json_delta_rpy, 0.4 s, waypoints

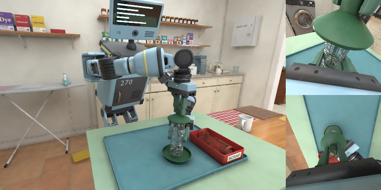R 634 -117 220, -1 0 -100, -99 12 1, 27. L 635 -122 99, 44 -80 -41, -87 -49 0, 54. Base. Camera 1006 -586 439, -77 58 -25, 60 80 0

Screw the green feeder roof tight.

{"right": {"position": {"x": 0.6, "y": -0.9, "z": -1.0}, "rotation": {"roll": 0.1, "pitch": 0.0, "yaw": -0.5}, "grip": 0.54}, "left": {"position": {"x": 0.0, "y": -0.1, "z": 0.0}, "grip": 0.84}, "base": {"forward": -0.2, "left": -0.1, "turn_left": 0.0}}
